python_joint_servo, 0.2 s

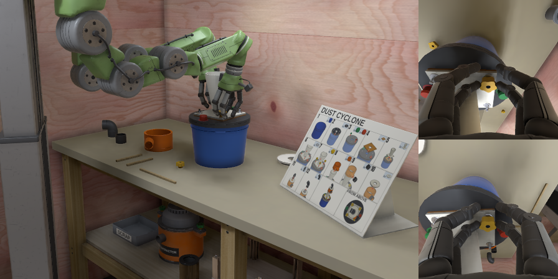R joints -29 38 51 15 62 -133 -134, 554 130 209, -13 17 -98, -81 -58 1, 25, tips 18 -20 146, 18 21 147, -18 21 147, -18 -23 147. L joints 19 -1 96 11 57 -129 -112, 554 311 208, 13 -16 -98, 79 61 1, 25, tips 18 20 146, 18 -21 146, -18 -21 147, -18 23 147. Torso joints 710. Base. Camera 109 -1577 594, 21 94 -27, 98 -22 0
right.servo_j([-0.512, 0.672, 0.884, 0.256, 1.075, -2.319, -2.341])
right.gripper.move(0.025)
right.move_thumb(0.018, -0.020, 0.146)
right.move_index(0.018, 0.021, 0.147)
right.move_middle(-0.018, 0.021, 0.147)
right.move_ring(-0.018, -0.023, 0.147)
left.servo_j([0.331, -0.010, 1.682, 0.197, 1.000, -2.246, -1.963])
left.gripper.move(0.025)
left.move_thumb(0.018, 0.020, 0.146)
left.move_index(0.018, -0.021, 0.146)
left.move_middle(-0.018, -0.021, 0.147)
left.move_ring(-0.018, 0.023, 0.147)
torso.move(0.710)
base.move(0.000, 0.000, 0.000)

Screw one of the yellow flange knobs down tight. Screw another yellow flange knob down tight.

right.servo_j([-0.517, 0.506, 1.075, 0.270, 1.022, -2.255, -2.051])
right.gripper.move(0.002)
right.move_thumb(0.018, -0.008, 0.140)
right.move_index(0.018, 0.001, 0.138)
right.move_middle(-0.018, 0.000, 0.138)
right.move_ring(-0.018, -0.001, 0.138)
left.servo_j([0.338, 0.132, 1.551, 0.175, 1.087, -2.350, -2.240])
left.gripper.move(0.012)
left.move_thumb(0.018, 0.012, 0.143)
left.move_index(0.018, -0.007, 0.141)
left.move_middle(-0.018, -0.007, 0.142)
left.move_ring(-0.018, 0.007, 0.141)
